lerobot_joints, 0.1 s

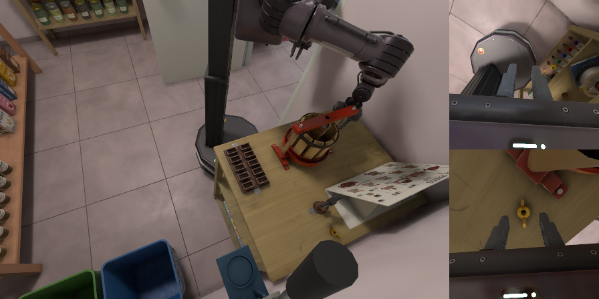R joints 85 19 -129 75 -55 4 -105, 499 -163 822, -2 -9 -100, -97 26 0, 45. L joints 89 58 -126 131 -60 -24 -143, 280 213 895, 0 0 -100, 86 -50 0, 22. Torso joints 824. Base. Camera -8 -835 1618, -1 48 -87, 99 14 6
{"right_j1.pos": 85.2, "right_j2.pos": 18.6, "right_j3.pos": -128.8, "right_j4.pos": 75.0, "right_j5.pos": -54.6, "right_j6.pos": 3.7, "right_j7.pos": -105.4, "right_grip.pos": 40, "left_j1.pos": 88.9, "left_j2.pos": 57.6, "left_j3.pos": -126.4, "left_j4.pos": 131.3, "left_j5.pos": -60.2, "left_j6.pos": -24.2, "left_j7.pos": -143.0, "left_grip.pos": 20, "t1.pos": 824.3, "forward.pos": 0.0, "left.pos": 0.0, "turn_left.pos": 0.0}

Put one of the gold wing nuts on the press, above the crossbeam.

{"right_j1.pos": 83.0, "right_j2.pos": 18.7, "right_j3.pos": -127.5, "right_j4.pos": 73.2, "right_j5.pos": -54.7, "right_j6.pos": 2.4, "right_j7.pos": -107.0, "right_grip.pos": 40, "left_j1.pos": 88.9, "left_j2.pos": 57.5, "left_j3.pos": -126.4, "left_j4.pos": 131.2, "left_j5.pos": -60.3, "left_j6.pos": -24.2, "left_j7.pos": -142.9, "left_grip.pos": 20, "t1.pos": 824.4, "forward.pos": -0.1, "left.pos": 0.0, "turn_left.pos": 0.0}
